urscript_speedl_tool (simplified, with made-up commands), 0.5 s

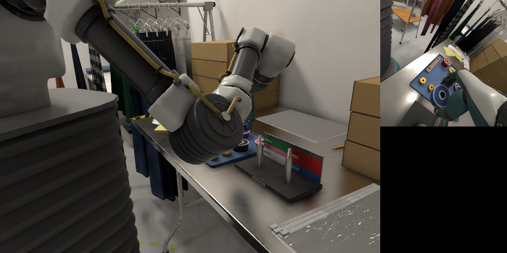R 132 253 722, 1 100 0, -54 0 84, 50, tips 15 14 124, 24 79 125, 6 79 125, -10 42 56, -22 42 51. Base. Camera 384, -2 34 94, 100 6 0

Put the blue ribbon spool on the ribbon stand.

speedl(in_tool([0.009, -0.220, -0.035, 0.00, 0.00, -0.24]), a=5)
rq_move(162)
set_thumb([0.001, -0.003, 0.000])
set_index([0.000, 0.000, 0.000])
set_middle([0.000, 0.000, 0.000])
set_ring([0.000, 0.000, 0.000])
set_little([0.000, 0.000, 0.000])
set_base([0.000, 0.000, 0.000])
